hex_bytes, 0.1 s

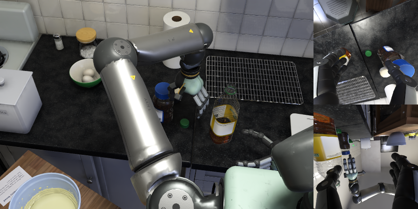R 280 938 627, -95 15 29, -29 0 -96, 122, tips 0 -71 145, 23 69 147, 0 69 147, -23 69 147. L 105 909 796, -1 100 0, -85 0 52, 96, tips 0 58 145, 23 -56 147, 0 -55 147, -23 -55 147. Camera 1087, 0 75 66, 100 0 0

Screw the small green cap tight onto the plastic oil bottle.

80B7857B47827D77FF0898008008008008008008008008008008008007E380983480080271F3DC800800800800800800800800800800800800
